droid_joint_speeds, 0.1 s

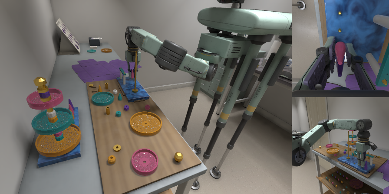R joints -28 110 79 116 67 90 -1, 569 -234 66, 0 0 -100, 100 1 0, 19. Torso joints 596. Base. Camera 836 596 450, -35 -77 -53, -93 37 7

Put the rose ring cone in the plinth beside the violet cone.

[0.03, -0.12, 0.00, 0.02, 0.11, 0.05, -0.05, 0.93, 0.001, 0.000, 0.000, 0.00]
